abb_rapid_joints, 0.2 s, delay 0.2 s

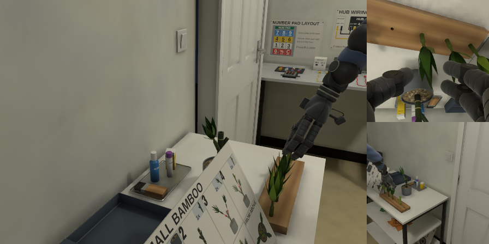R joints 37 129 -82 124 -16 6 23, 336 -786 174, 46 0 -89, 30 94 16, 40, tips 0 -32 177, 15 31 178, -15 30 178. Torso joints 686. Base. Camera 733 18 613, -8 -92 -39, -100 9 -1
MoveAbsJ [37.0,129.2,-81.6,123.6,-16.4,6.4,23.1], vmax, fine, tool0;
g_MoveTo 40.0;
Set_thumb [0.0,-32.0,176.8];
Set_index [15.2,30.6,178.2];
Set_middle [-15.2,30.2,178.4];
Set_torso [686.4];
Set_base [0.0,0.0,0.0];

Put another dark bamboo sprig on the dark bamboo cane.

MoveAbsJ [36.9,126.7,-82.1,122.8,-16.0,4.5,23.0], vmax, fine, tool0;
g_MoveTo 40.4;
Set_thumb [0.0,-32.3,176.9];
Set_index [15.2,30.1,178.5];
Set_middle [-15.2,30.3,178.6];
Set_base [-0.1,0.0,0.0];
